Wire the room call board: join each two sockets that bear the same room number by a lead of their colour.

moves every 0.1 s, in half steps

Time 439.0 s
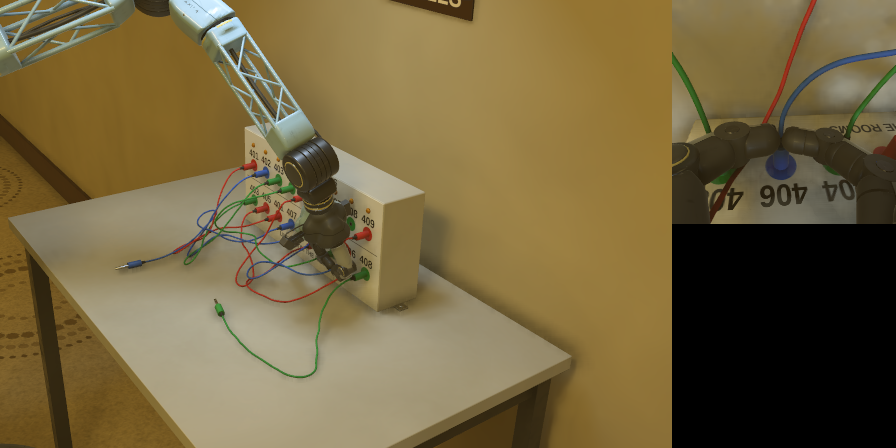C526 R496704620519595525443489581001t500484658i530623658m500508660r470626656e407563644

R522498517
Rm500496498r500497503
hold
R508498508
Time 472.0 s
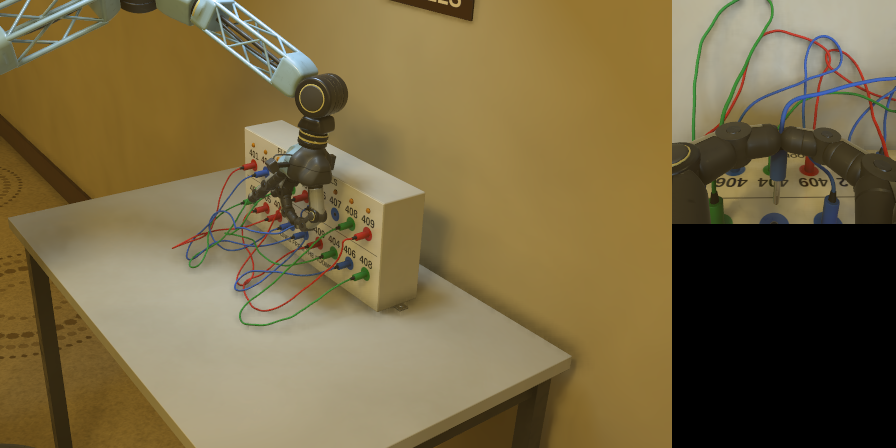C526 R477680624483599496440493580000t500486658i530623659m500507660r470628654e391566671

R534502525
R525498519
R517498512502500498500
R512498509
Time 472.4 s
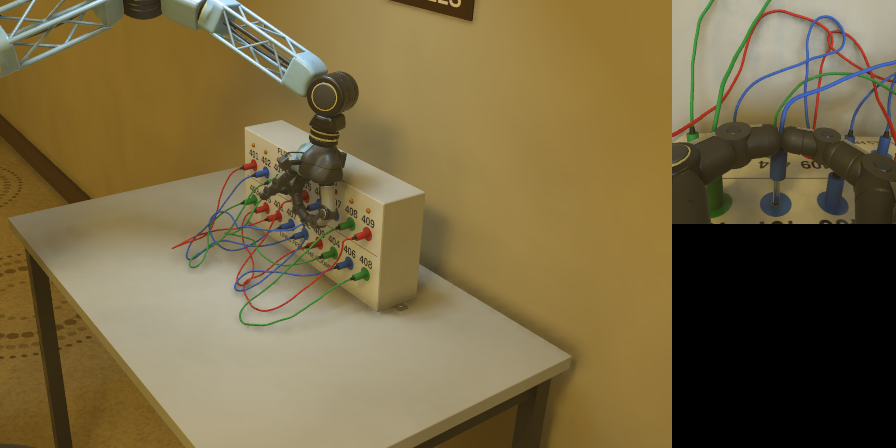C526 R481680628484599497440493580000t500486658i530623659m500507660r470628654e393569670

R510500506
R505500505
hold
hold
hold
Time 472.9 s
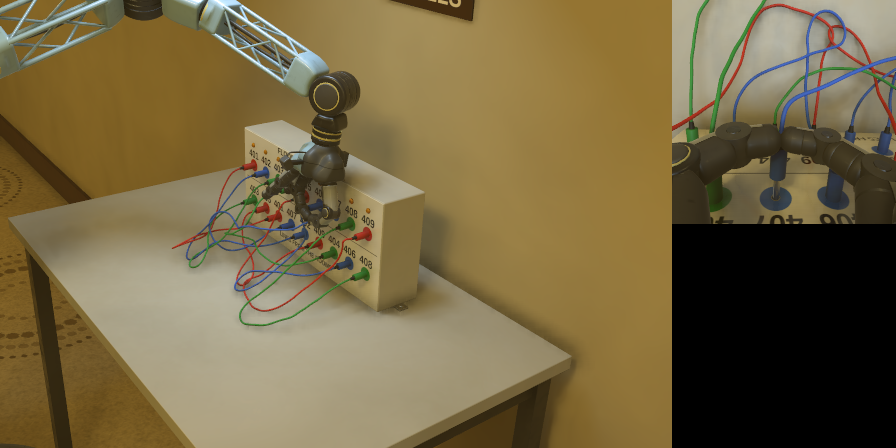C526 R482680629484599497440493580000t500486658i530623659m500507660r470628654e394569669

R502500500502500498500
R502500500505500495500
R500500500508502488500
R500498500512502483500
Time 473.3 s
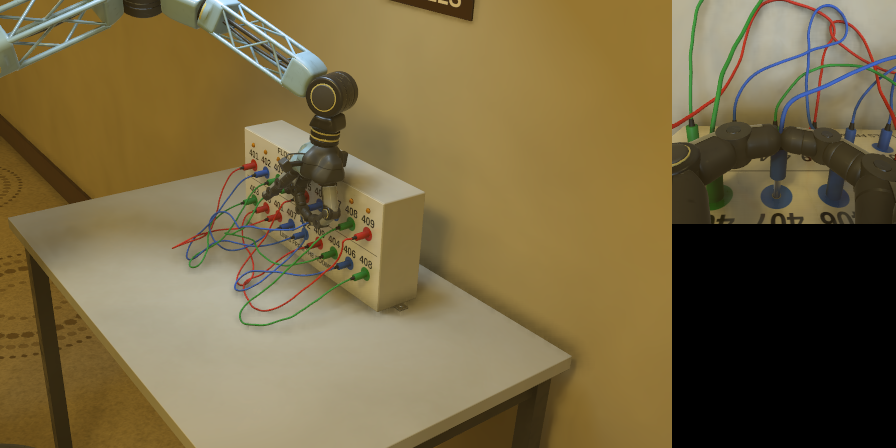C526 R483681629488599500441493580000t500486658i530623659m500507660r470628654e393567669

R500498502516502480500
R502500502517502478500
R507500503514502480500
R508500506511500485500
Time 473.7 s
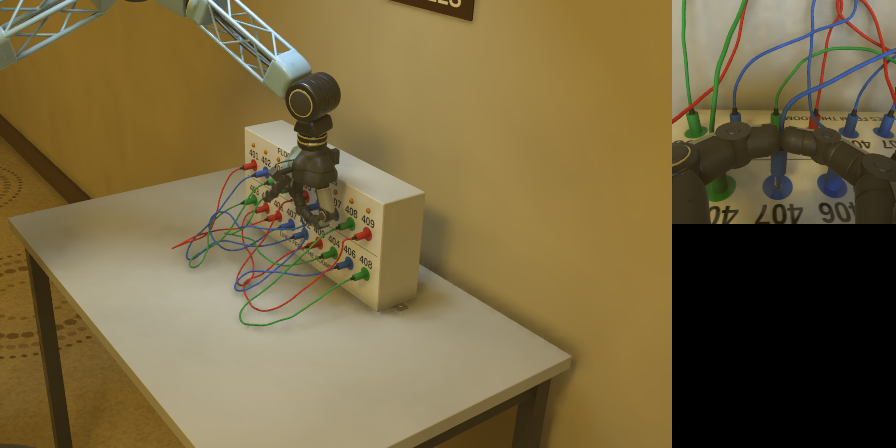C526 R483681629502599510441493580000t500485658i530623659m500507660r470628654e390559667

R513500511506500490500
R518500514505500493500
R520500516505500495500
R520500516505500495500
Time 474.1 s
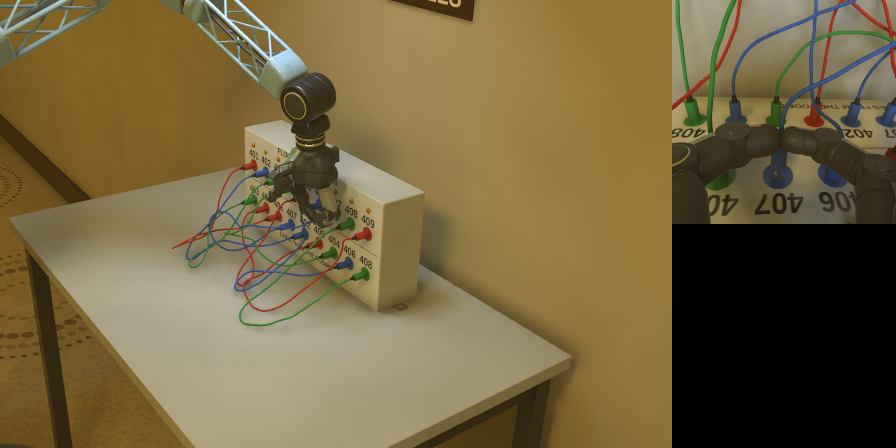C526 R486681630507599514441493580000t500485658i530623659m500508660r470628654e390557666

R523502519505500495500t500503499
R526502523503500495500
R529502526503498495500
R525504521503498495500
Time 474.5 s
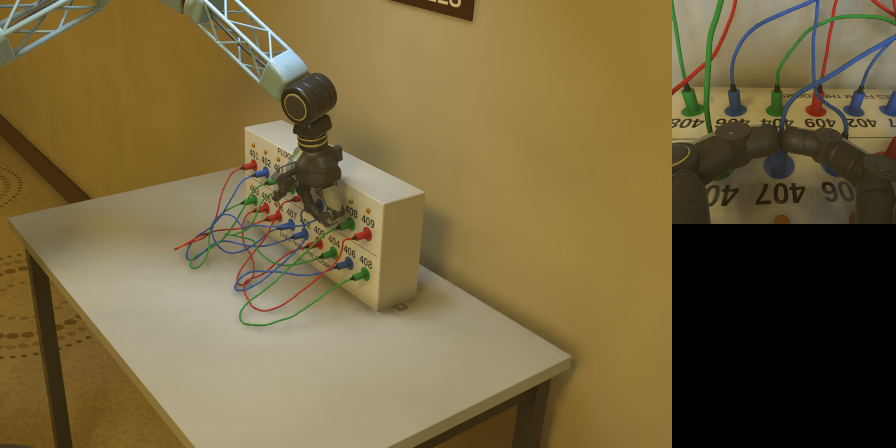C526 R488681632510598516441493580000t500486657i530623659m500508660r470628653e391557665

Rr500502498
Rm500496499
Rt500501500r500500499
R519502518r500499501
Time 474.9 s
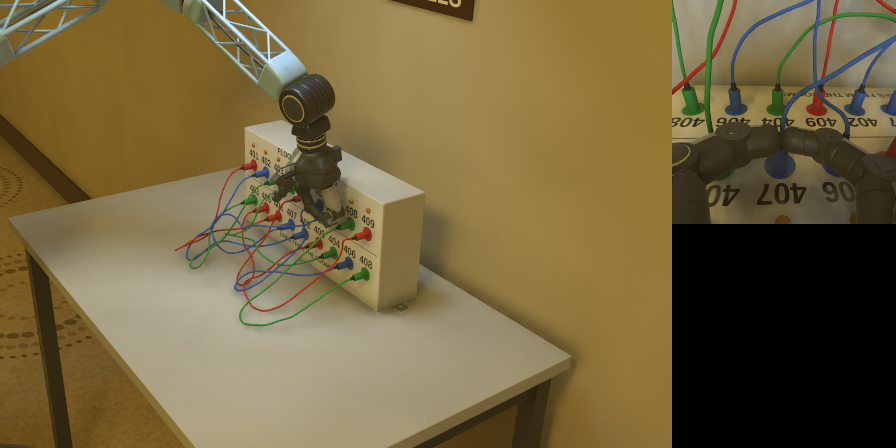C526 R488681632511598517441493580000t500486657i530623659m500508660r470629652e391557665

hold
R513502513
R502500502
R497500497
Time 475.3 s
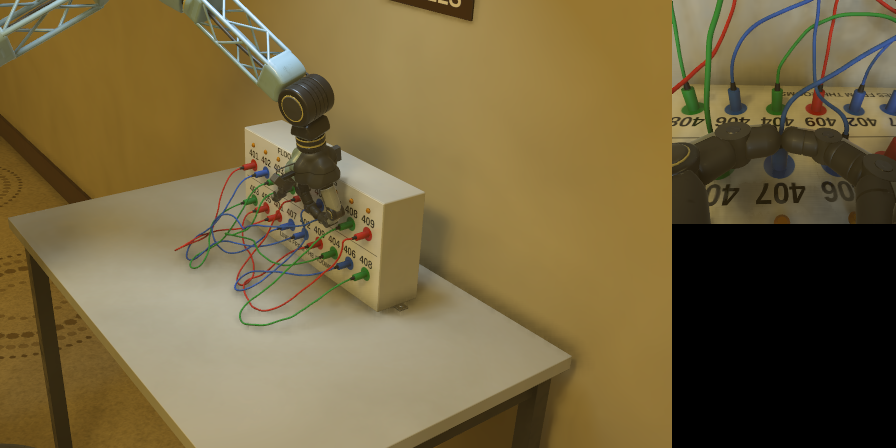C526 R488681632512598517441493580000t500485658i530623659m500508660r470629653e390556665

R497500497r500498502
hold
R500502498
R499502496
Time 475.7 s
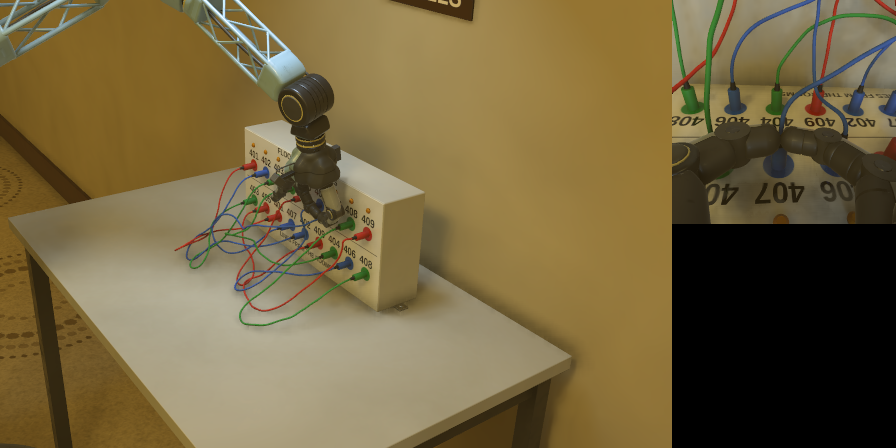C526 R488680632511598517440493580000t500485658i530623659m500507660r470627655e390556665

Rt500502500m500504500r500498502
Rt500498500m500509500
R500502498t500493500m500514500r500498502
R498500502t500489500m500514500
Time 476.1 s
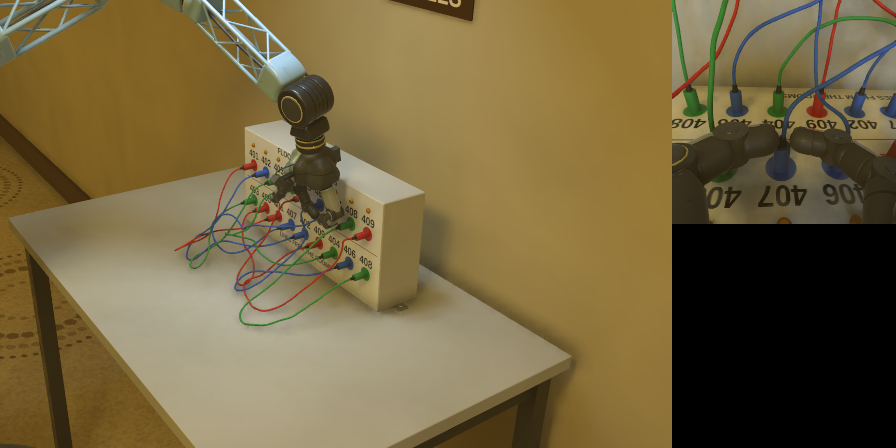C526 R488681631511598517440493580012t500482658i530623659m500517660r470625657e390556665

Rt500488501m500511500
Rt500488500m500510500
Rt500488502m500510500
Rt500485501m500510501
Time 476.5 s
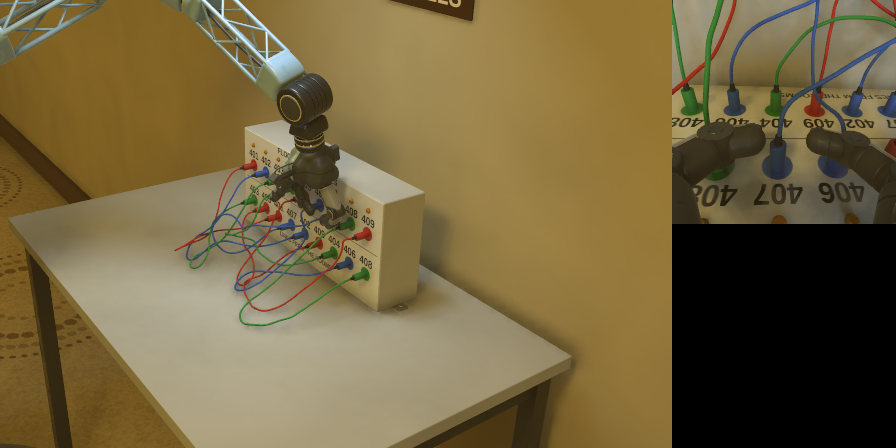C526 R487680632512598517440493580034t500472658i530623659m500530660r470625657e390555665

Rt500485502
R503504495500500502500t500485502m500504501
Rt500486503
Rt500489503
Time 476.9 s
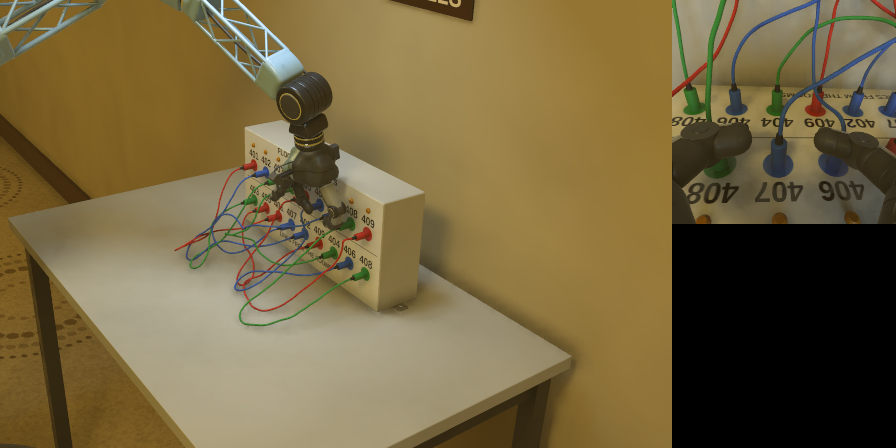C526 R487680632512598516441494580050t500461658i530623659m500535661r470625657e390555666

R502504500
R501498496
R498488492t500494503
R489468488502500502500t500496502
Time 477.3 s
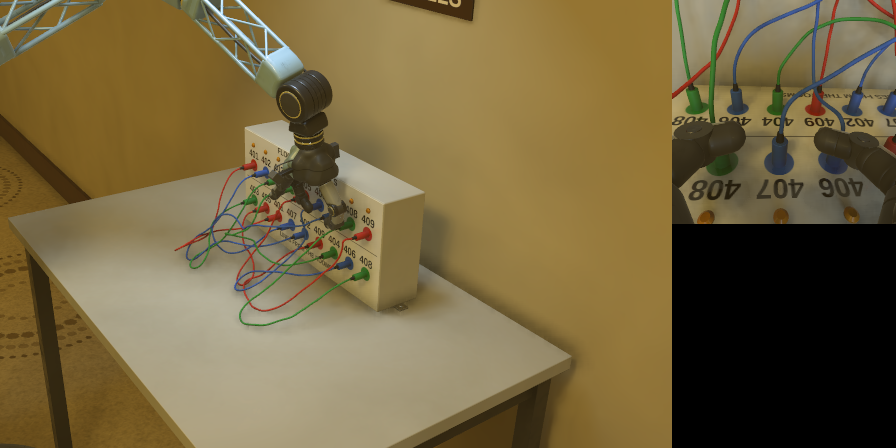C526 R487679631512598516441494580055t500456660i530623659m500535661r470625657e389555665

R476446485504500499500t500501501
R460426485505500493500t500506499
R445420486506500488500t500507498
R433418493507500486500t500506498
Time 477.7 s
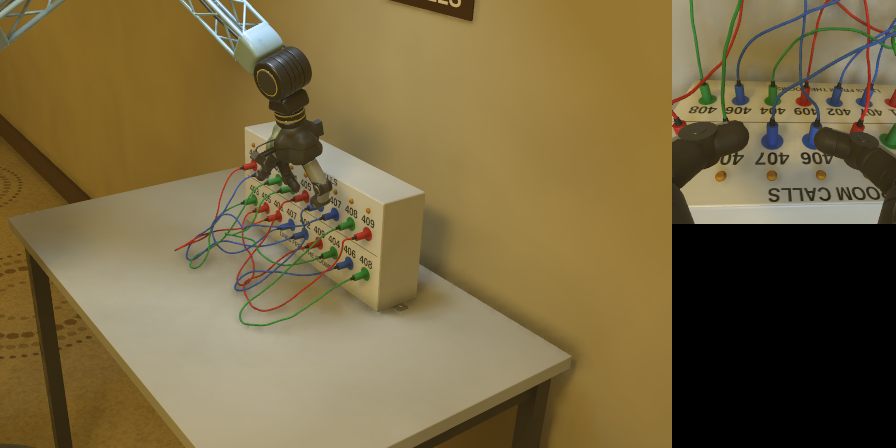C526 R479664628517596520440495580052t500460660i530623659m500535661r470625657e381542664

R422420499509502484500e414404491
R415428505508502482500
R410434512508502482500
R410444519508500482500
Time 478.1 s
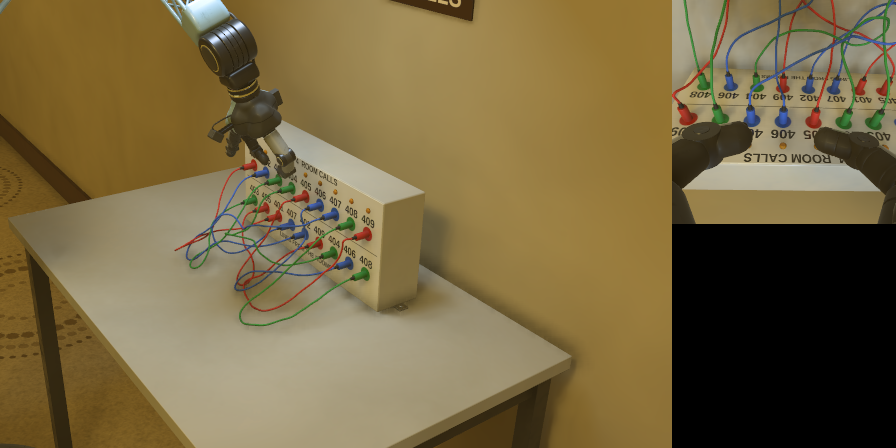C526 R462650630530592525441497581049t500462659i530623659m500535661r470625657e362522661

R413454524509500484500
R424466526507500486500
R437476523506500488500
R458486516
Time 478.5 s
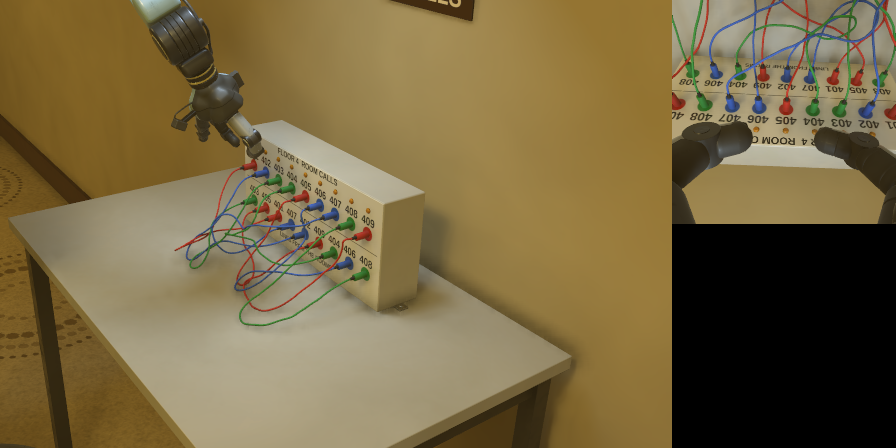C526 R447643635539587529441500581049t500462659i530623659m500535661r470625657e344507653

R476492510502500498500
R489496507
hold
R500500498500500500500
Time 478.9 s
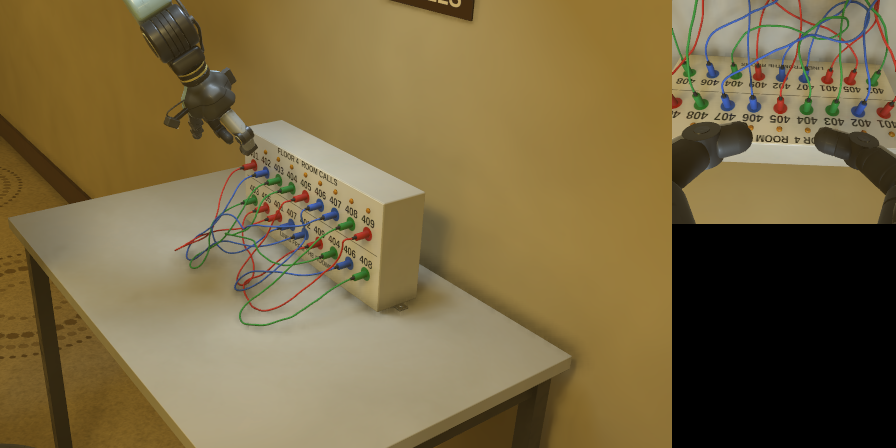C526 R445643636540587529441500581049t500462659i530623659m500535661r470625657e340504652

hold
R500500500
hold
hold
hold
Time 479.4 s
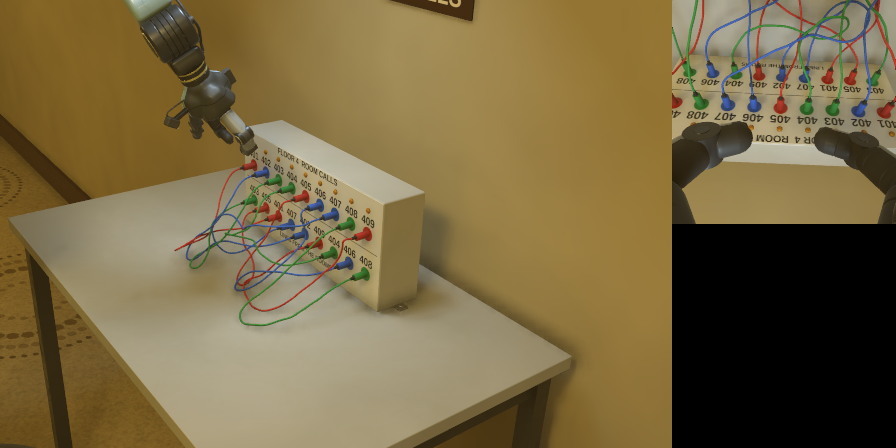C526 R445643636540587529441500581049t500462659i530623659m500535661r470625657e341504652

hold
hold
hold
hold
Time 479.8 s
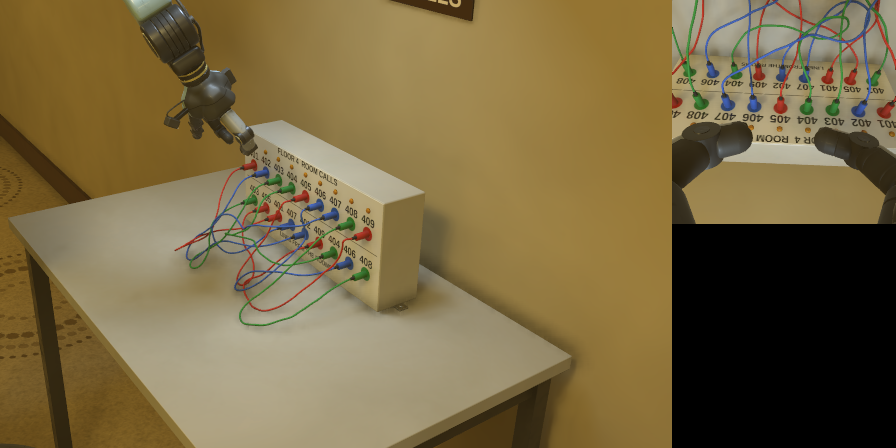C526 R445643636540587529441500581049t500462659i530623659m500535661r470625657e341504652

hold
hold
hold
hold
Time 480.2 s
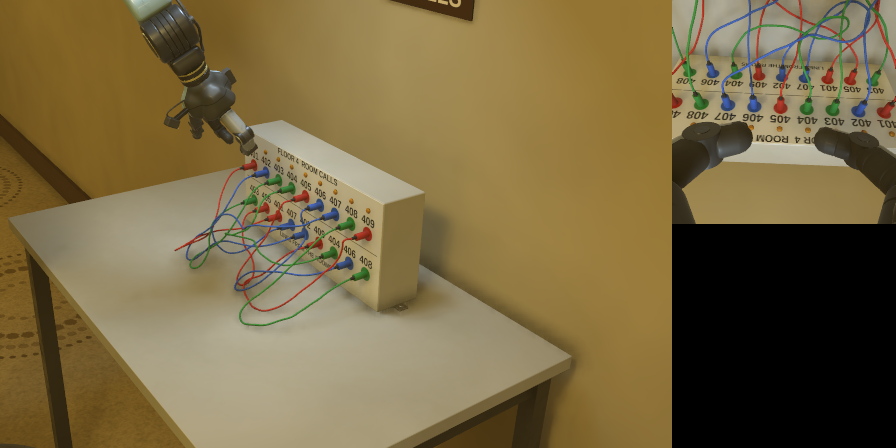C526 R445643636540587529441500581049t500462659i530623659m500535661r470625657e341504652

done
